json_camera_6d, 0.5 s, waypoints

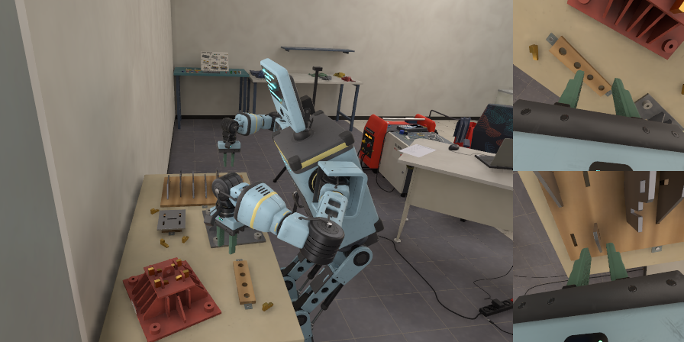R -146 -36 1886, -6 92 39, -98 3 -21, 26. L -95 236 1133, -5 92 39, -70 -32 64, 44. Base. Camera 1677, 5 -92 -40
{"right": {"position": [-0.146, -0.036, 1.886], "rotation": [0.202, 0.389, -0.899, -0.978, 0.026, -0.209], "gripper": 0.026}, "left": {"position": [-0.095, 0.236, 1.133], "rotation": [-0.714, 0.242, -0.657, -0.698, -0.316, 0.642], "gripper": 0.044}, "base": [0.000, 0.000, 0.000]}

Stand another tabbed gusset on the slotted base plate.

{"right": {"position": [-0.146, -0.037, 1.895], "rotation": [0.167, 0.389, -0.906, -0.984, 0.012, -0.176], "gripper": 0.026}, "left": {"position": [-0.095, 0.236, 1.133], "rotation": [-0.714, 0.242, -0.657, -0.698, -0.316, 0.643], "gripper": 0.044}, "base": [0.000, 0.000, 0.000]}
